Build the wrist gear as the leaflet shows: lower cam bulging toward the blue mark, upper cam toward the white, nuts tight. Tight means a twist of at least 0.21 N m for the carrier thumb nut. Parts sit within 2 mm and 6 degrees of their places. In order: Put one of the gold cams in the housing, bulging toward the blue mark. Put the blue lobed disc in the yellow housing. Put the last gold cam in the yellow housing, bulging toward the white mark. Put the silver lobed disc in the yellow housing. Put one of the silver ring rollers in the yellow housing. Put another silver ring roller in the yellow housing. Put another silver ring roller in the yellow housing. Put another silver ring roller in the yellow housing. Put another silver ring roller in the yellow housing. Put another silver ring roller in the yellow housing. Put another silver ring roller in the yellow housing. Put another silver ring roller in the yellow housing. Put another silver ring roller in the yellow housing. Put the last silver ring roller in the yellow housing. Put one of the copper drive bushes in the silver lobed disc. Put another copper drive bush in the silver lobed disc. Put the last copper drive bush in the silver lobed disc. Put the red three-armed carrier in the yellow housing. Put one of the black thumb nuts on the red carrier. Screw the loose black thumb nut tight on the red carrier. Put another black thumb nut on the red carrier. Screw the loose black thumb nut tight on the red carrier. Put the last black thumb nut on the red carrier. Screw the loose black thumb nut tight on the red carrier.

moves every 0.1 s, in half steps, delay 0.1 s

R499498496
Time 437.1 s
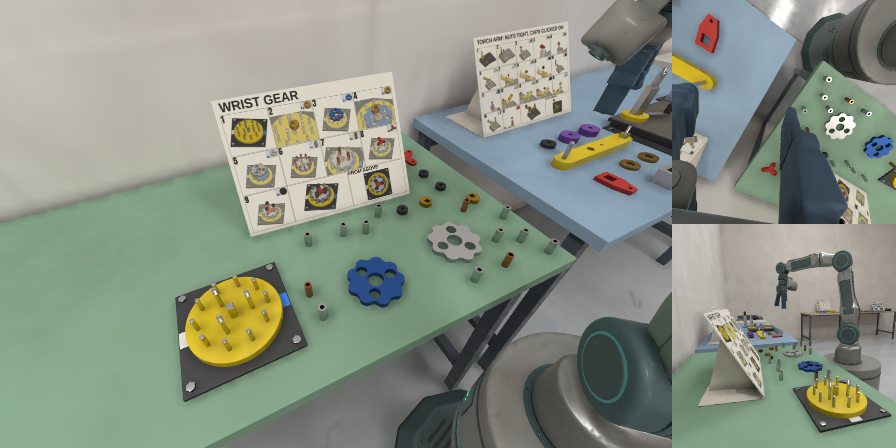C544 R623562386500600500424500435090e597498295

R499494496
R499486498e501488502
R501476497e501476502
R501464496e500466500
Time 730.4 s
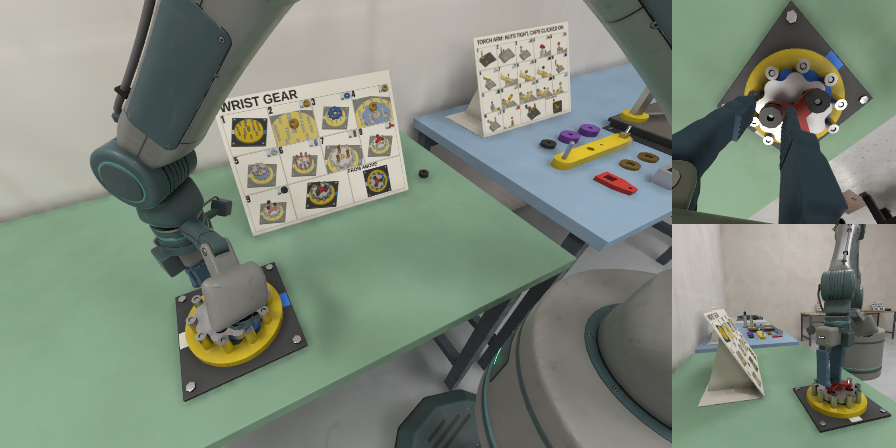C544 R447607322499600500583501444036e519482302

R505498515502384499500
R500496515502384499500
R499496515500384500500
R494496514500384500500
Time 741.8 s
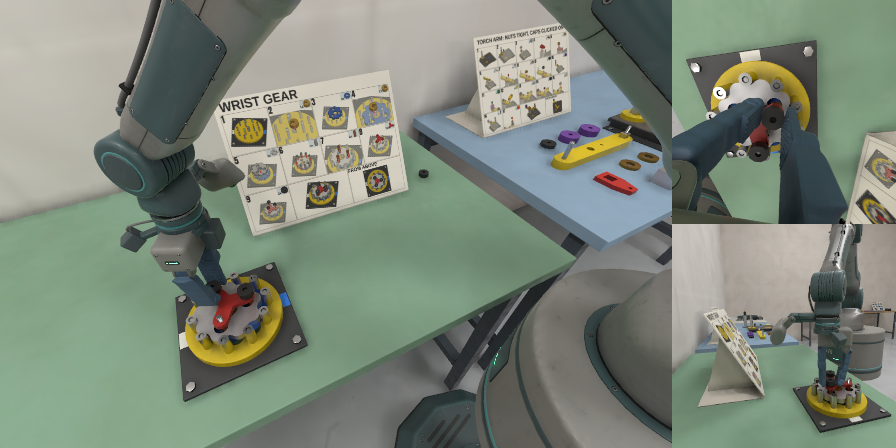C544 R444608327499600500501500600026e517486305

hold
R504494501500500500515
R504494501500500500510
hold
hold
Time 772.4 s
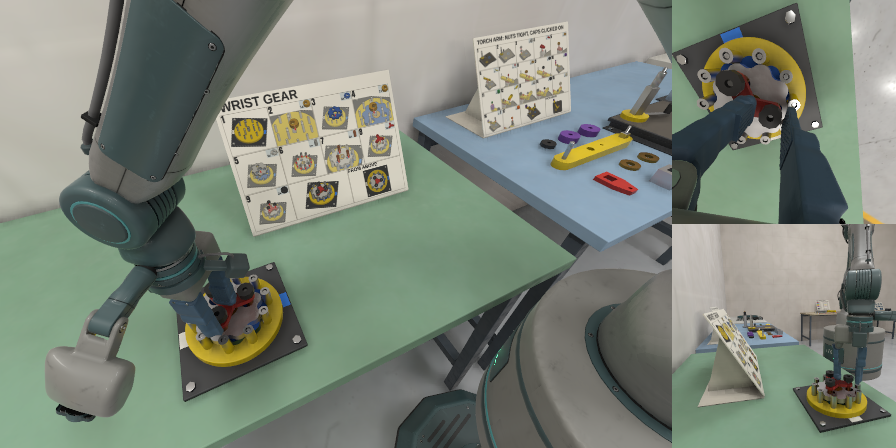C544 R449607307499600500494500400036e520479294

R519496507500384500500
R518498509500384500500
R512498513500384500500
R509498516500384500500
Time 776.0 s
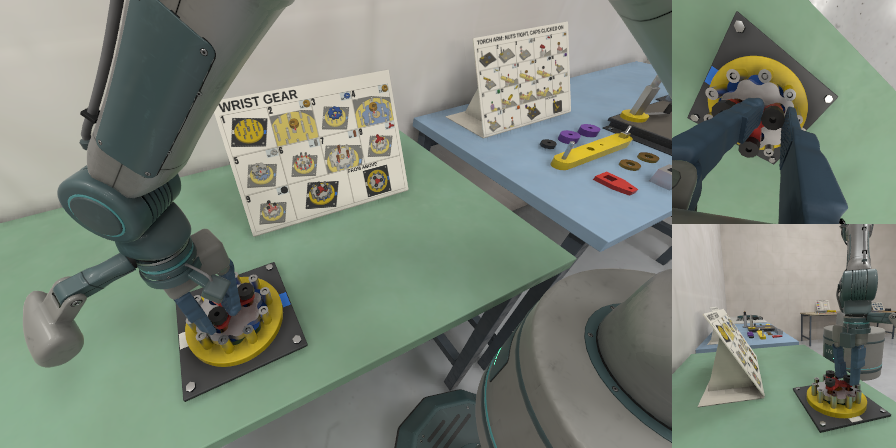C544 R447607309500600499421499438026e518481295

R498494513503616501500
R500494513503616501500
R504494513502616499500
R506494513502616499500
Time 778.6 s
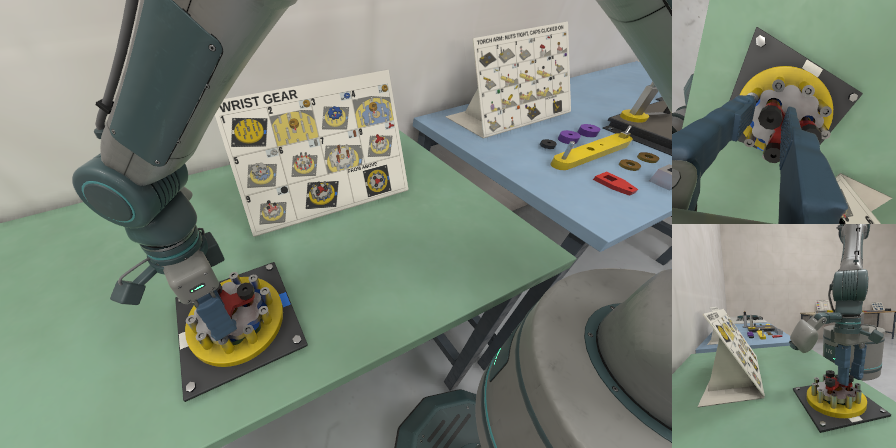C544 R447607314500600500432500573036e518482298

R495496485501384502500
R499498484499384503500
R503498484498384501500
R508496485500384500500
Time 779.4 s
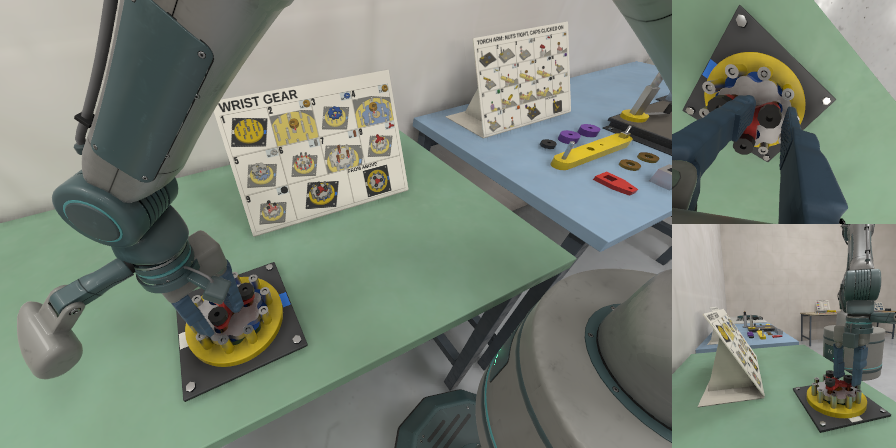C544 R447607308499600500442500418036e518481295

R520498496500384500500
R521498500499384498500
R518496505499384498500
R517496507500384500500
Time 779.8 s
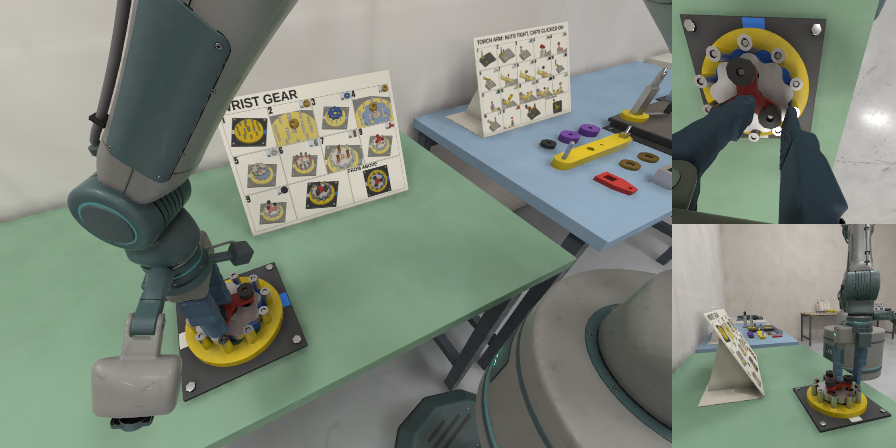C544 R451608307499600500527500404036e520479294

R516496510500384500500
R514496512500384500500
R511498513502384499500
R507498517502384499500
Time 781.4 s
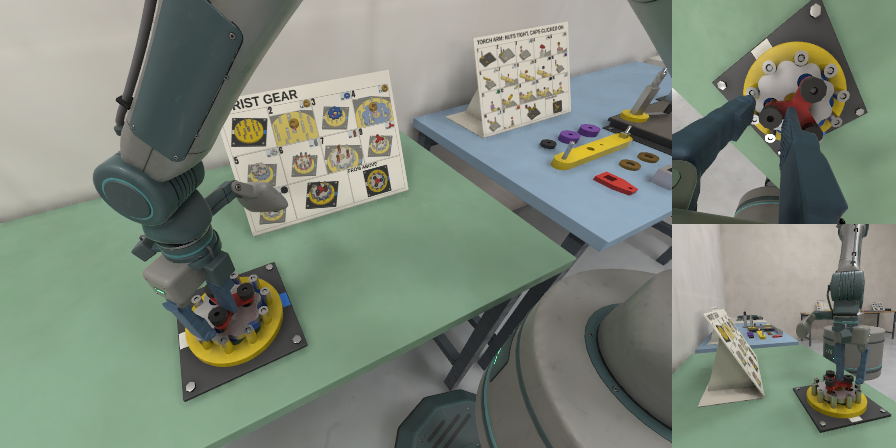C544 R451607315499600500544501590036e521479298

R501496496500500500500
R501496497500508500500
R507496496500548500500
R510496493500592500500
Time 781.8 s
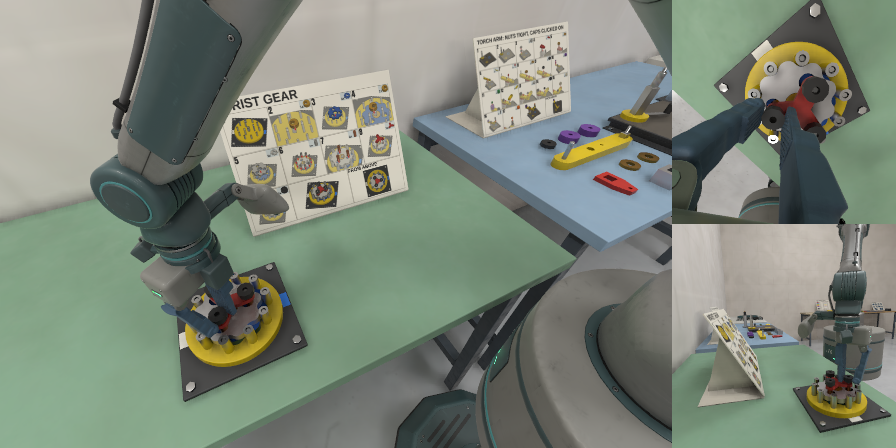C544 R451608314499600500551500586026e520479298

R512496490500614500500
R509496489498618501500
R506496487498616501500
R504496486498616501500
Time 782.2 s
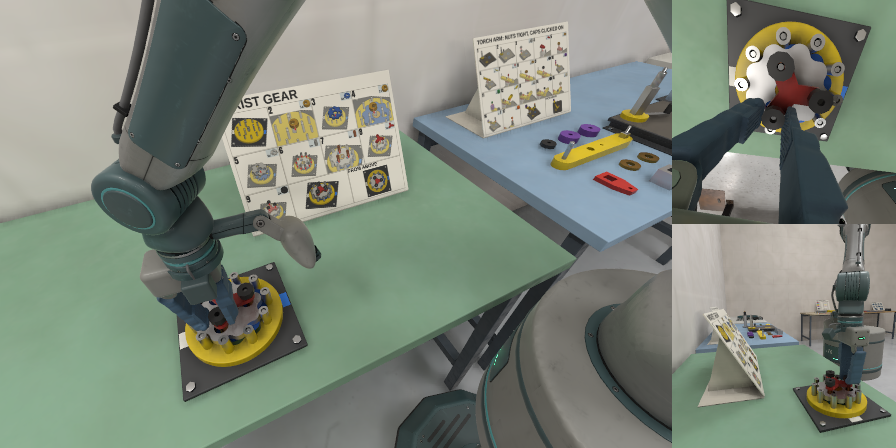C544 R453608312500600501598500519025e521478297

R500496485498616501500
R498496486499616503500
R494496489499616503500
R493496490499616503500
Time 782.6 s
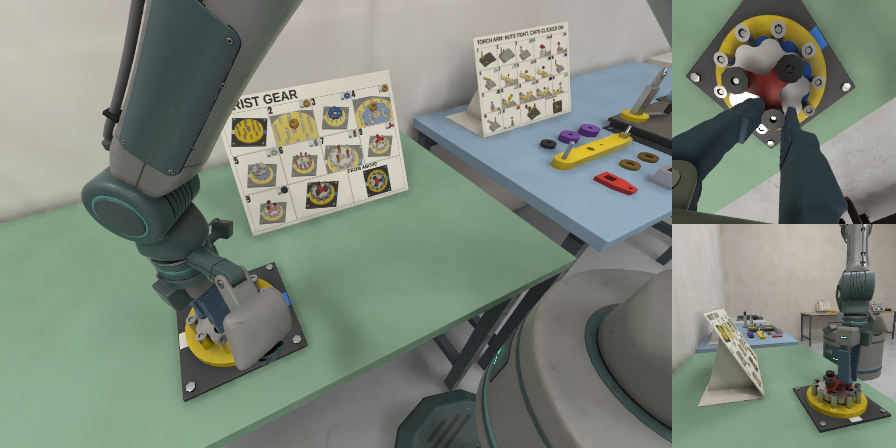C544 R452608309500600500577500436025e521478295

R491496492501616502500
R490496495501616502500
R489494497501616502500
R490494501501616502500
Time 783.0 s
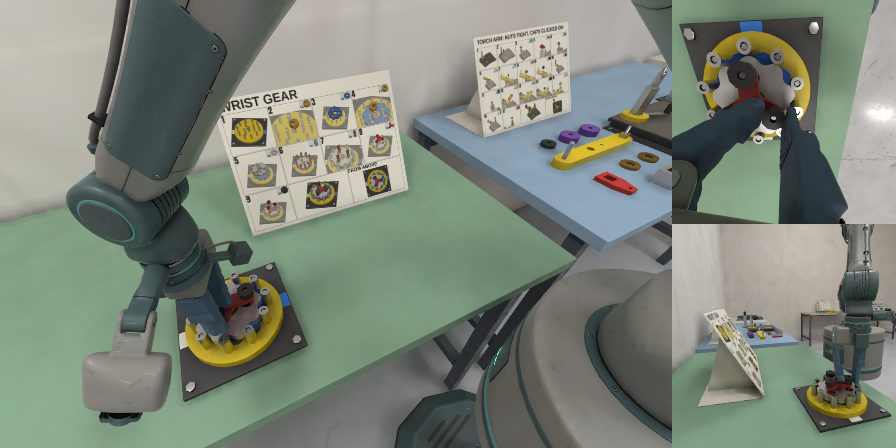C544 R450608308500600500498500400025e520480295

R490494503501616502500
R492494507501616502500
R492494509503616501500
R495494510503616501500
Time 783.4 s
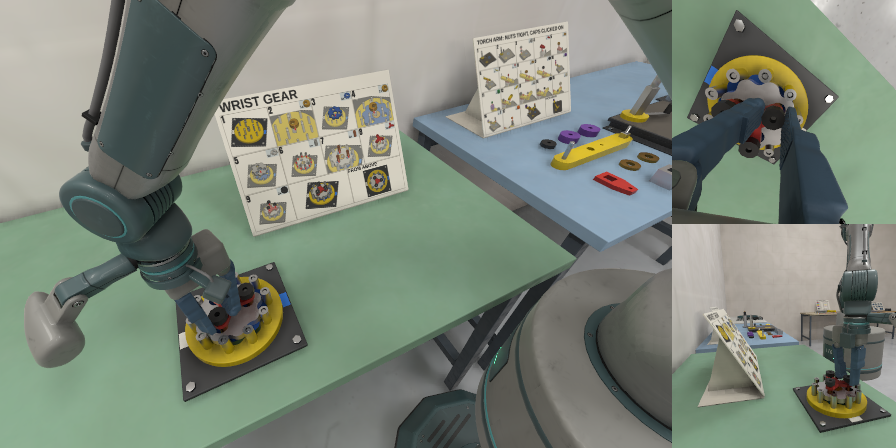C544 R447608309500600499421499438025e518481295

R497494511503616501500
R500494513502616499500
R504494513502618499500
R506494513502618499500
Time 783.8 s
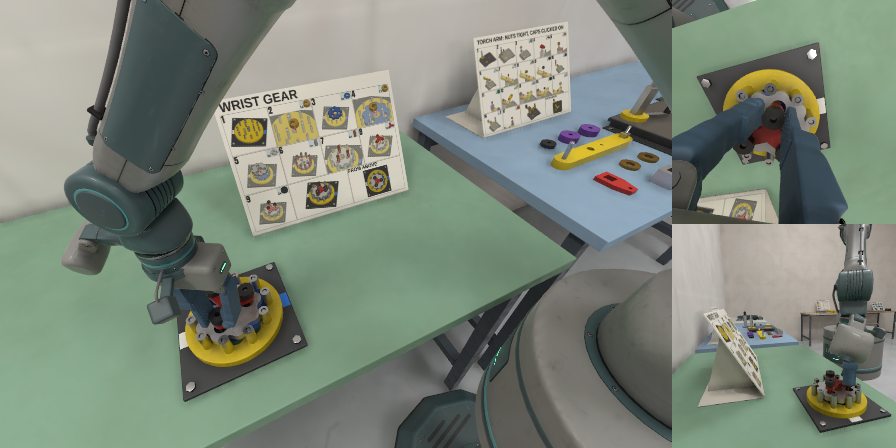C544 R447608312499600499402499522025e518482297

R509494510502616499500
R511494509502616499500
R513494506500616500500
R514494504500608500500
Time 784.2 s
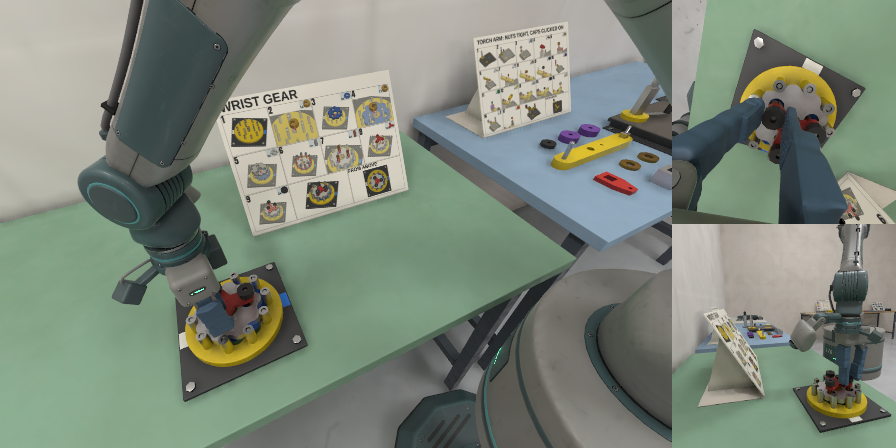C544 R448608314499600500456500590025e519481298

R509494501500568500500
R504494501
hold
hold
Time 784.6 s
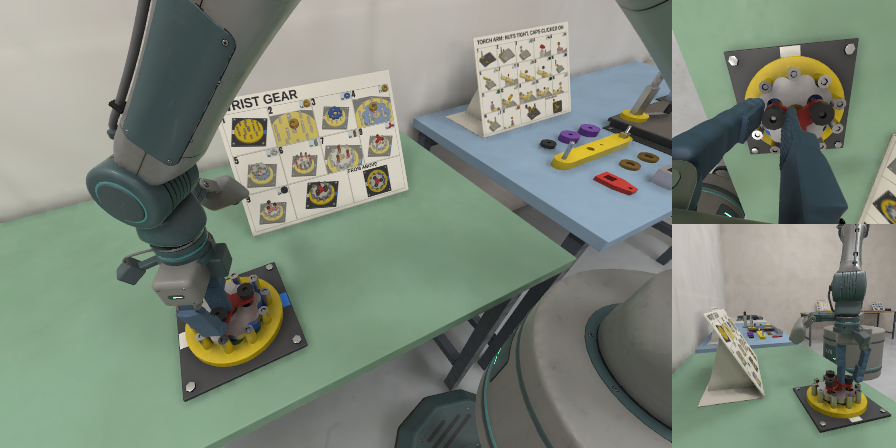C544 R450608314499600500495500600025e520480298

R502494499500500500515
R502494499500500500510
hold
hold
hold
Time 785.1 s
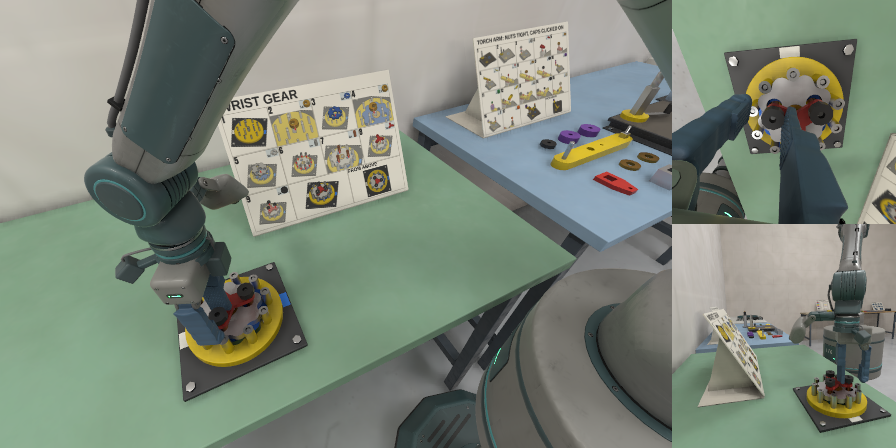C544 R449607314499600500496500600038e520480298

hold
R504498501
R504498505
R499498504500474500500
R492498501500426500500
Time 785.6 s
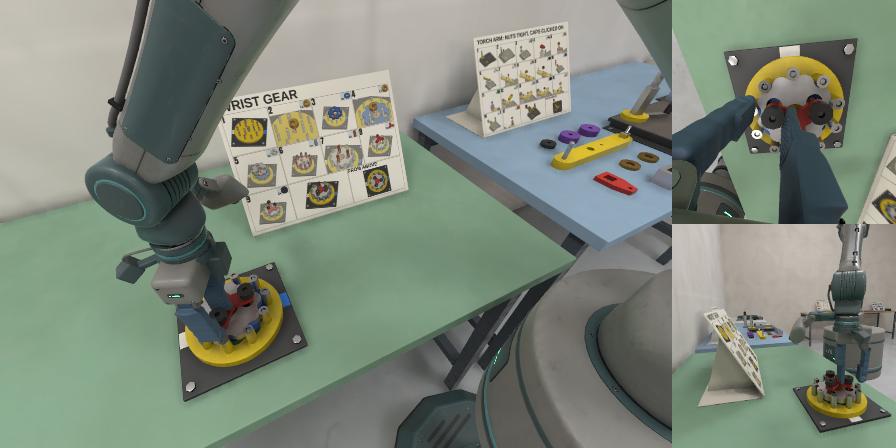C544 R449607315499600500495500600036e520480298

R488498495500394500500
R489498491500384500500
R492496488500382500500
R493496485501384502500
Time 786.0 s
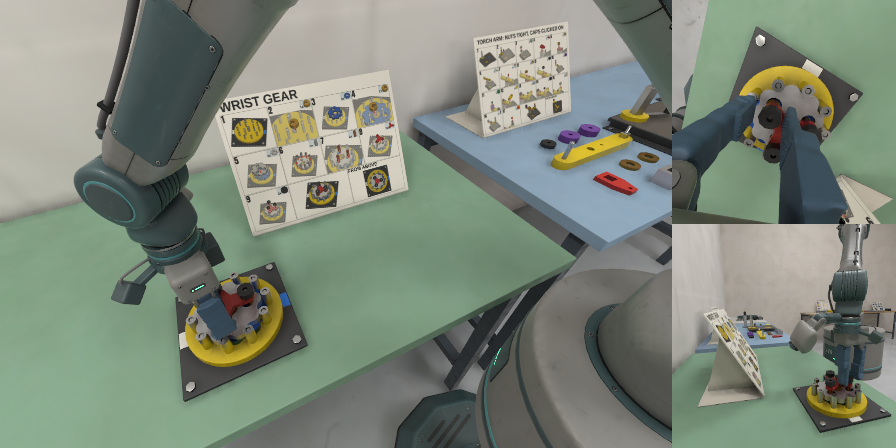C544 R447608314500600500432500574036e518482298

R497498484501384502500
R501498483498384501500
R505496484498384501500
R510496484498384501500
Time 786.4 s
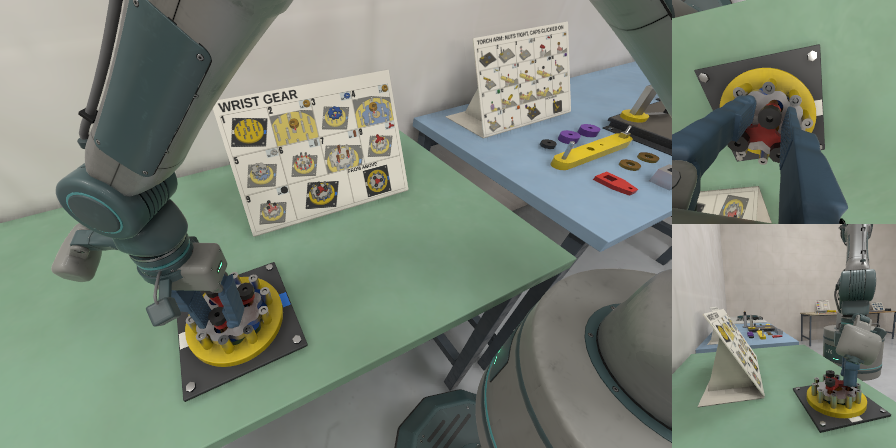C544 R445608311500600500400500494036e517482296

R512496486500384500500
R513496488500384500500
R516498491498384501500
R519498494498384501500
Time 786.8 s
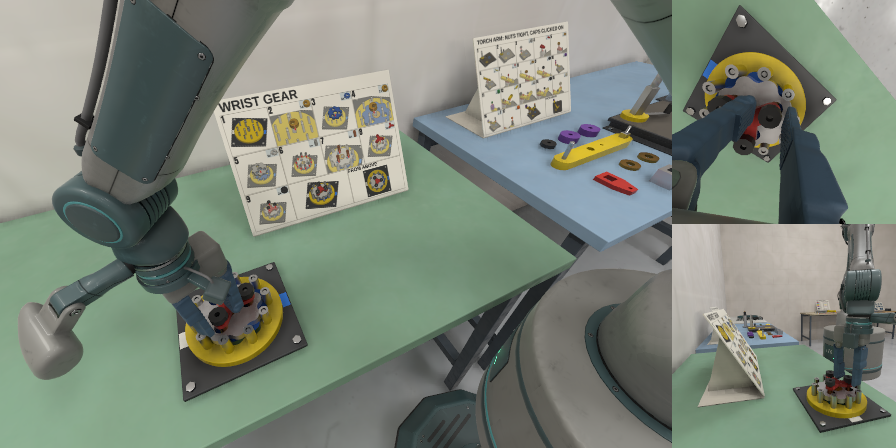C544 R447608307499600501442500418036e518481294

R520496498500384500500
R520496502500384500500
R519496507500384500500
R518498509499384498500
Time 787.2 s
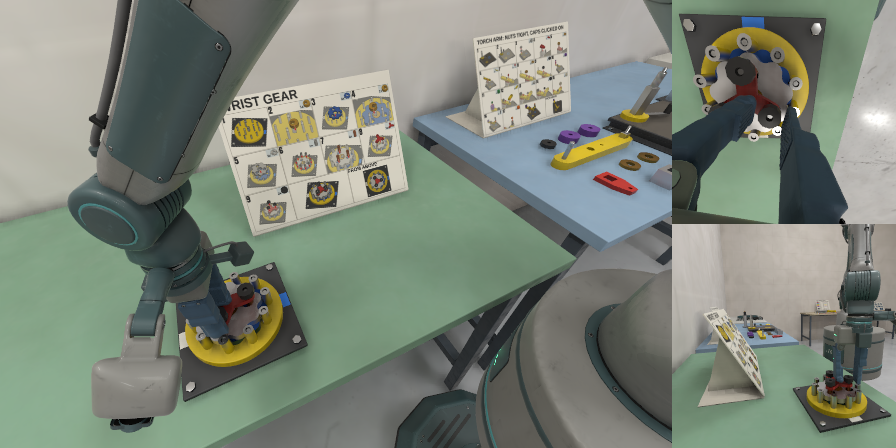C544 R451608307499600500527500404036e520479294

R514498510502384499500
R511498513502384499500
R509496516500384500500
R505496517499384498500
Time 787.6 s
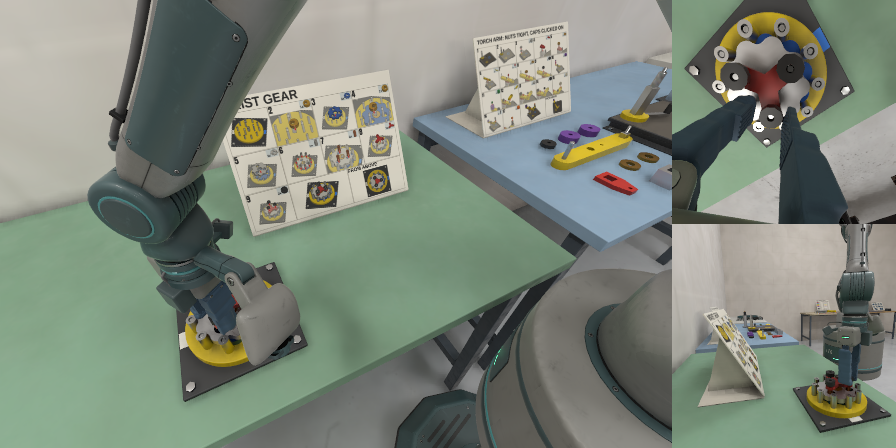C544 R453608309499600500592501460036e522478296

R501498516502384499500
R499498515502384499500
R496498514500384500500
R491496511501384502500
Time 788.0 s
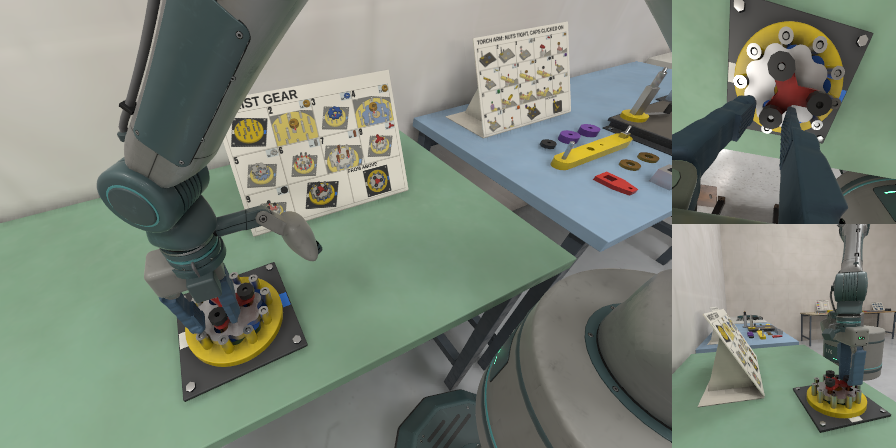C544 R453608313500600500589500546036e521478297

R492496509501410502500
R497496505501456502500
hold
hold
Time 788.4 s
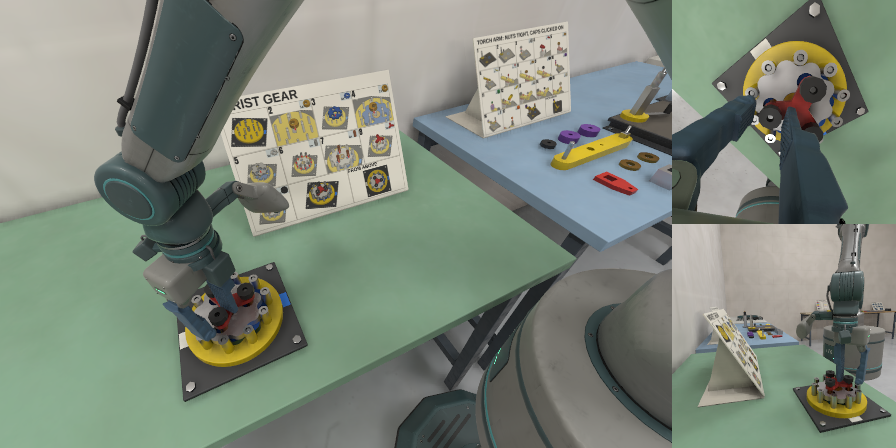C544 R451608315499600499544501590036e520480299

R504498499502502499500
hold
hold
R501496497500500500482
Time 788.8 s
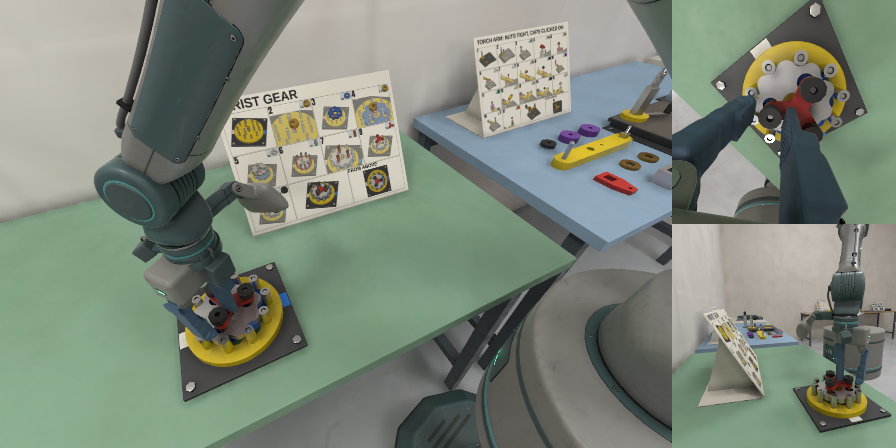C544 R452608315500600500544500590036e520480298

R500496494
hold
R501498497500508500500
R505496496498550501500
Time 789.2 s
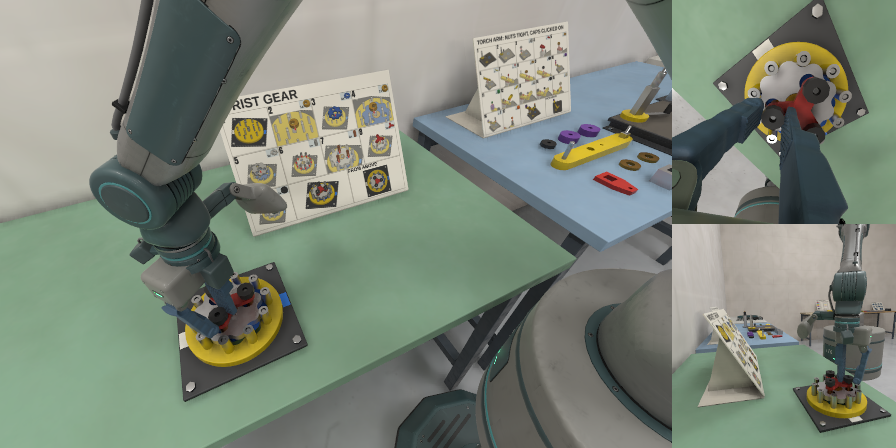C544 R451608314500600500544500590026e520480298

R510496493499594503500
R510496491501614502500
R509496489498618501500
R506496487498616501500
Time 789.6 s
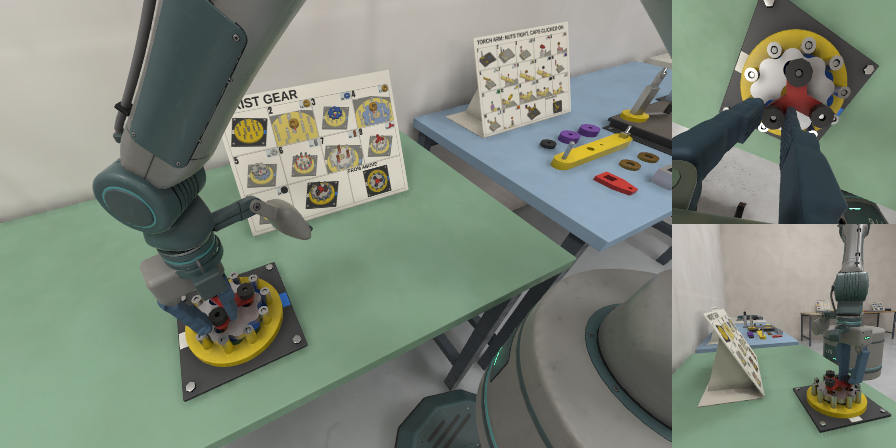C544 R453608313499600501587500550026e521479297

R504496486498616501500
R500496485496616501500
R498496486496616501500
R494496489499616503500
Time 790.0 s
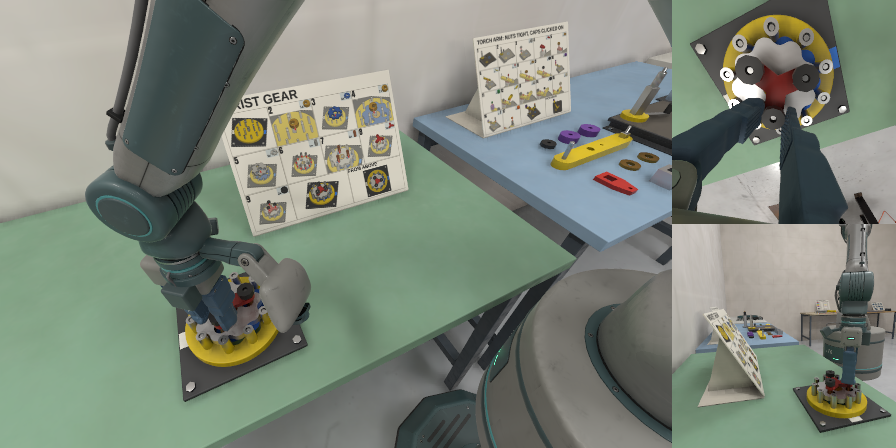C544 R453608310500600501593500464026e521478296

R493496490499616503500
R491496492499616503500
R490496495499616503500
R489496497501616502500
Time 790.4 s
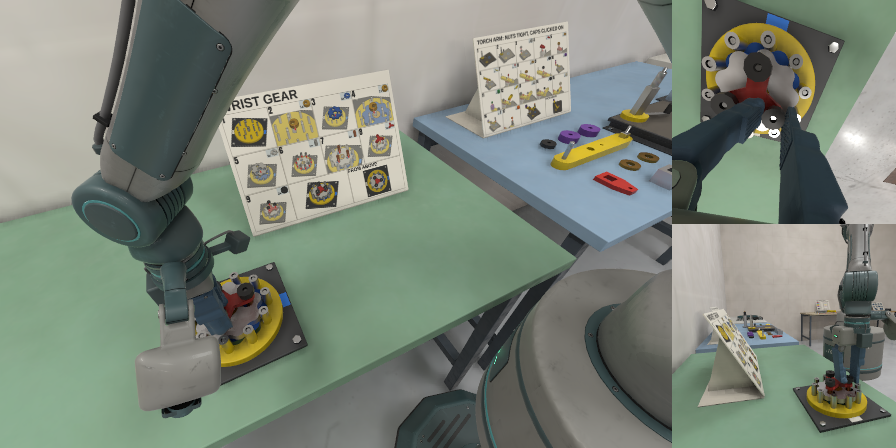C544 R451608308500600500531500405026e520479295

R490496501501616502500
R489496504501616502500
R492496507501616502500
R492496509503616501500
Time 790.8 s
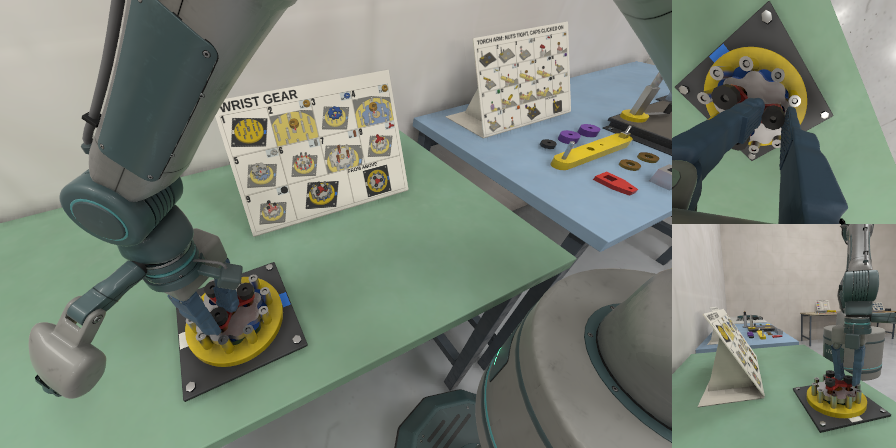C544 R448608308500600499446500416026e518481295

R495496510503616501500
R497496511503616501500
R500496513503616501500
R504496513503616501500
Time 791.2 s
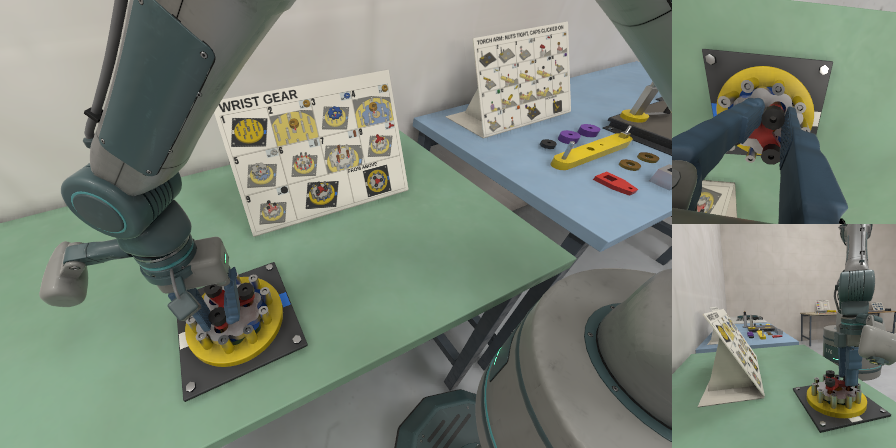C544 R446608311500600499401500489026e518482296

R506496513502616499500
R509494510502618499500
R511494509502618499500
R513494506502616499500
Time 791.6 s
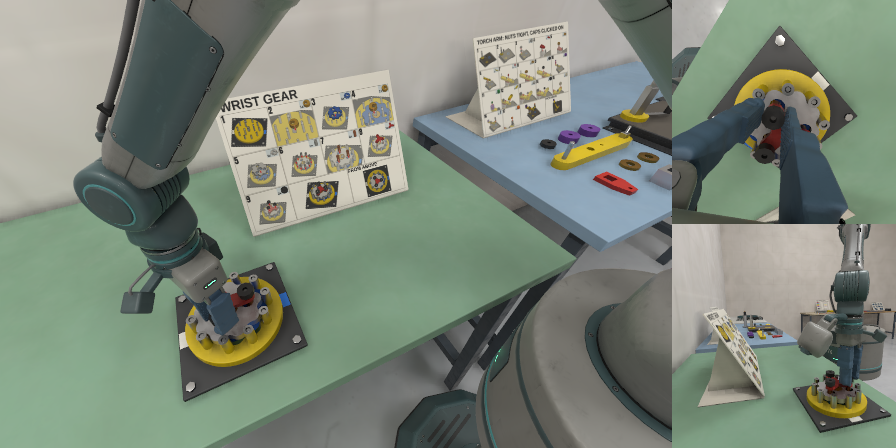C544 R447608313499600499429500570026e518482298

R514494504499608498500
R509494501499566498500
R504494501499522498500
hold
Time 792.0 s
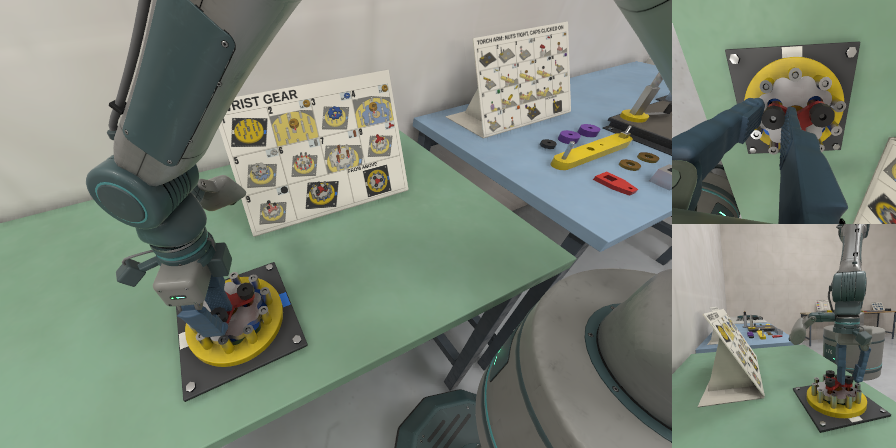C544 R449608314499600500494500600026e519481298

R502494499500500500500
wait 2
R502494499500500500514
R502494499500500500510
hold
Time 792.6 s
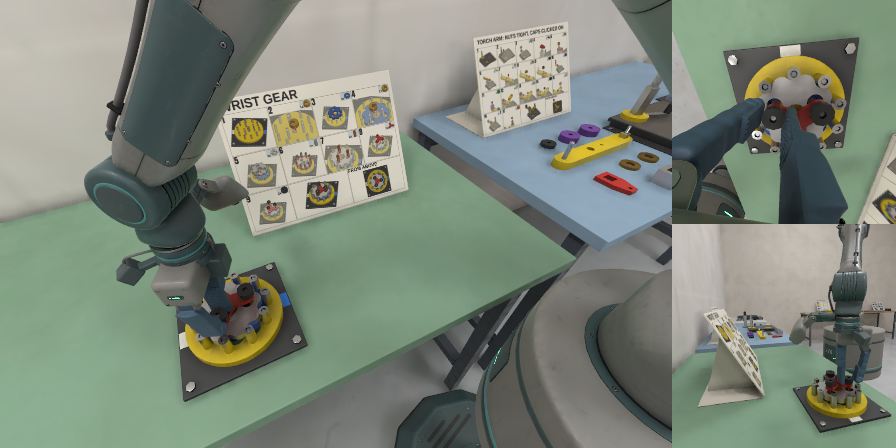C544 R450608314500600500495500600026e519481298

hold
hold
R503498503
R502498506500492500500
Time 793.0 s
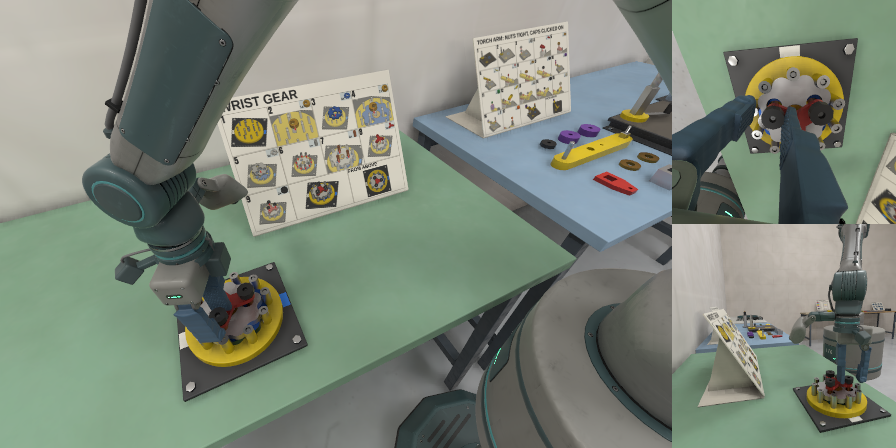C544 R449608314500600500495500600036e519481298

R497498503500452500500
R491498497500410500500
R489498493500392500500
R491496490498388501500
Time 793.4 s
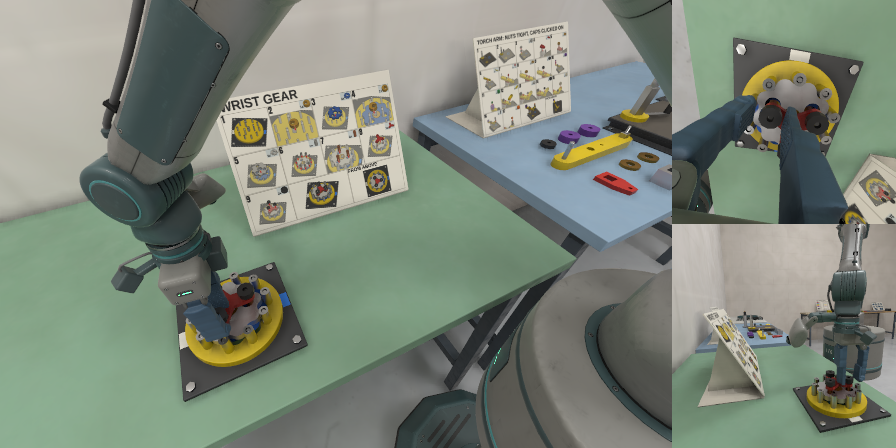C544 R448608315500600500461500592036e518482298

R492496488499388503500
R495496485501388502500
R499498484500388500500
R501498485498388501500
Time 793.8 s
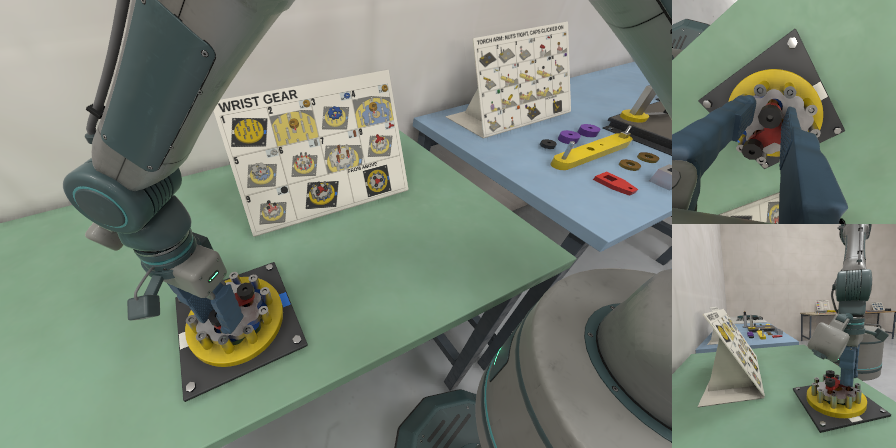C544 R446608312500600500405499531036e518482297

R506498486498388501500
R510496484500390500500
R512496486500390500500
R513496488498388501500
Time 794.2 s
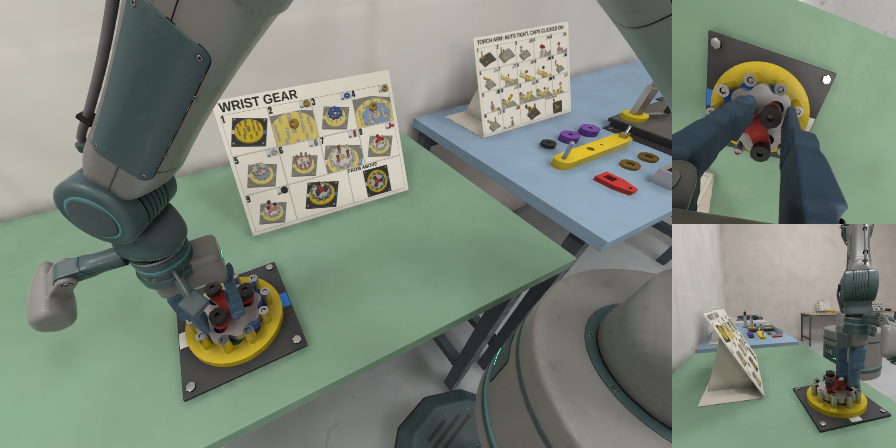C544 R446608309500600500414500449036e518482295

R517496493498388501500
R517496495500388500500
R518498498500388500500
R519498500499390498500
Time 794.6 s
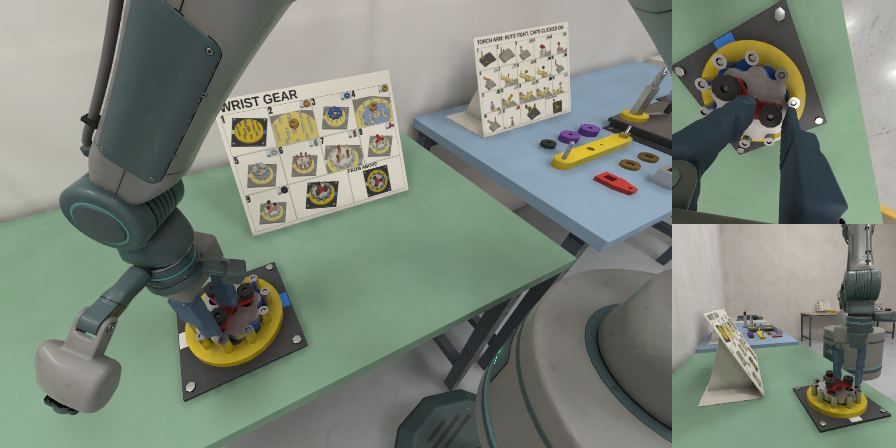C544 R449608307499600500482500402036e519480294

R518496505499390498500
R517496507500396500500
R512498505500436500500
R505498503500478500500
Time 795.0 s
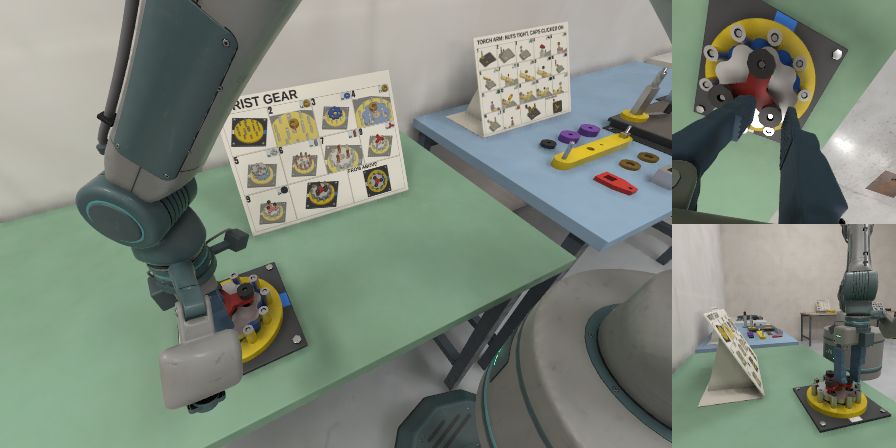C544 R452608308499600500560501420036e521478295

R502498499
hold
R504496499500502500482
R501496502
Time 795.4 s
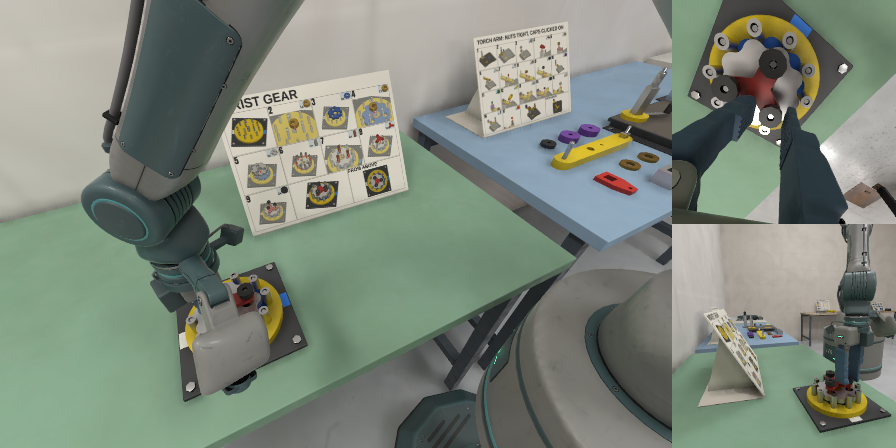C544 R452608308499600500568501427036e521478295

R499498504500500500500
hold
R502498499500508500500
R499498498500546500500
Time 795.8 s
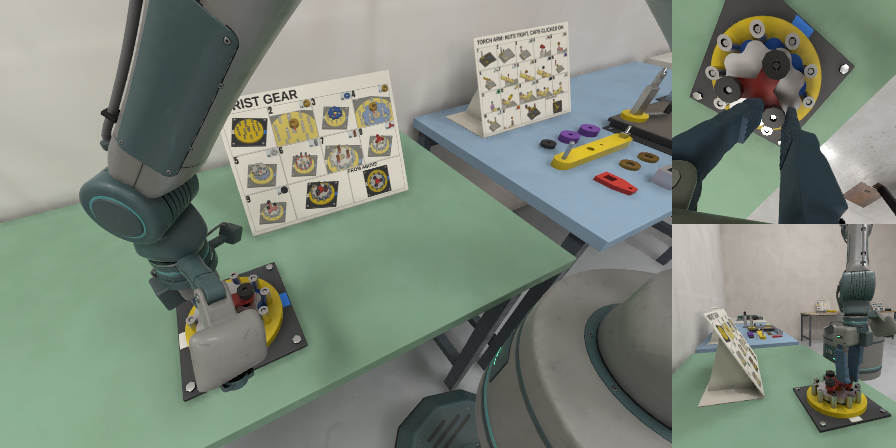C544 R452608308499600500568500426026e521479295

R494498496502586499500
R492498496502606499500
R491498497501608502500
R491498499499608504500
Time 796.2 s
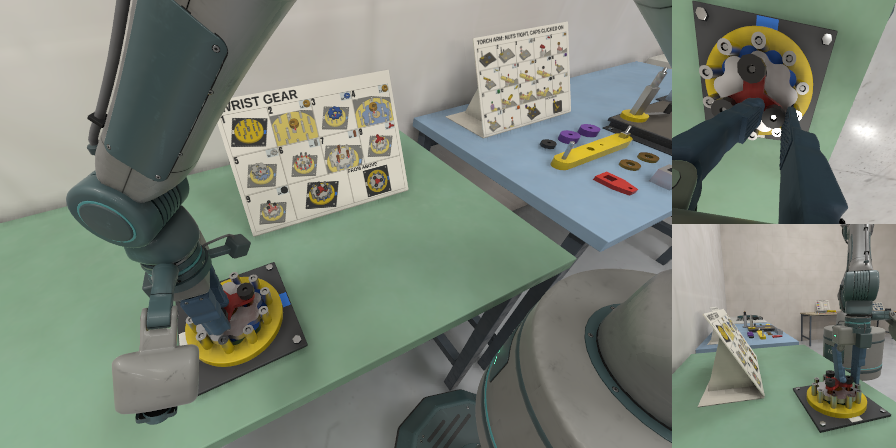C544 R450608308501600500519500402026e519480295

R492498501501608504500
R493498504501608502500
R494498506501608502500
R494498508501608502500
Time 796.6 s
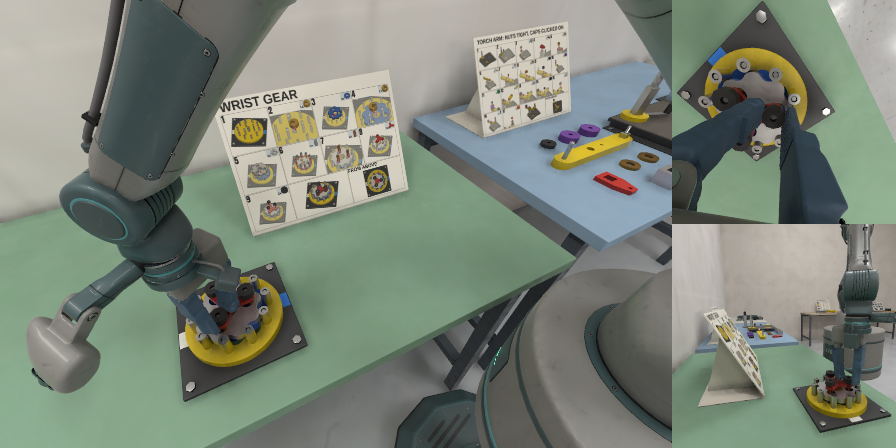C544 R448608308500600500441500419026e518481295

R497496509500608500500
R499496511502608499500
R501496510503600501500
R502496506503564501500
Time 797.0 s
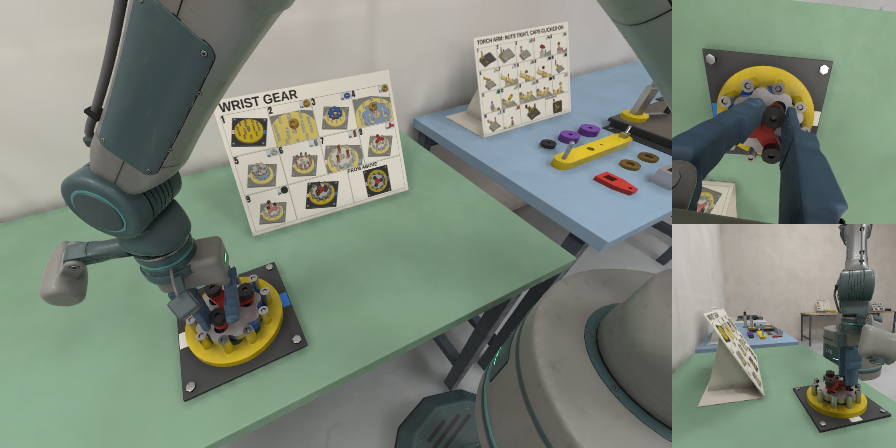C544 R446608311500600499401500488026e518482296

hold
R502496499502504499490
hold
hold
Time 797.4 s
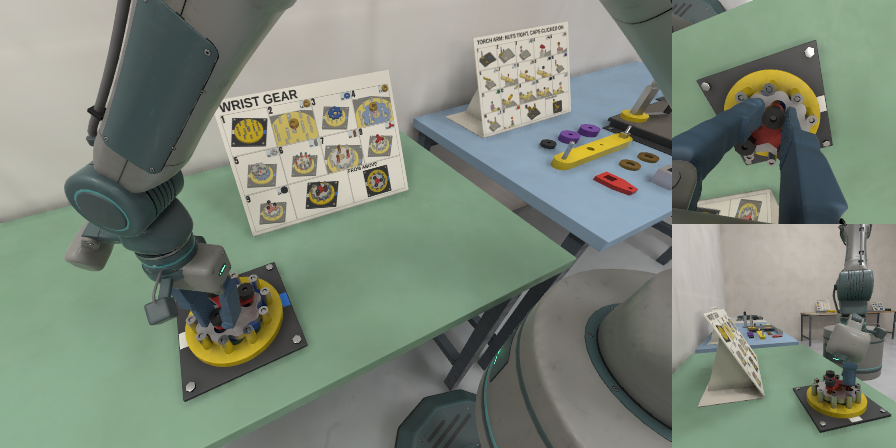C544 R446608311499600500401499516025e518482297

hold
hold
R504496501500520500500
R507496502500544500500
R508496506500570500500
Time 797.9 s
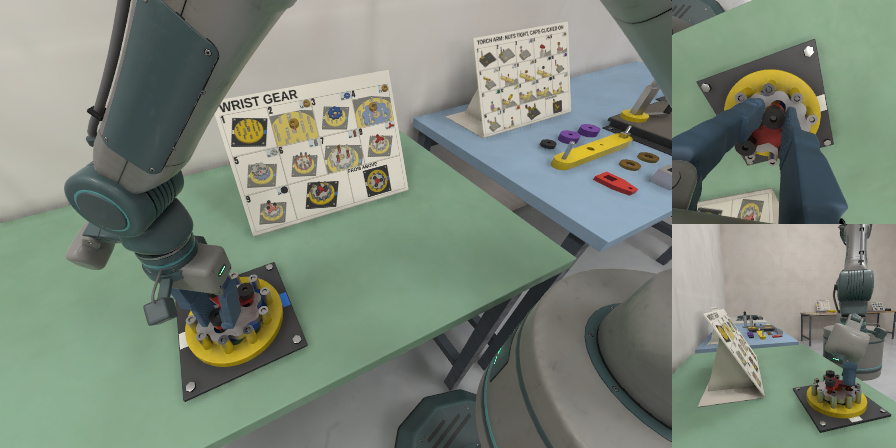C544 R447608312499600500402499521025e518482297

R511496507499592498500
R513496506499602498500
R514496506499598498500
R513498502499564498490
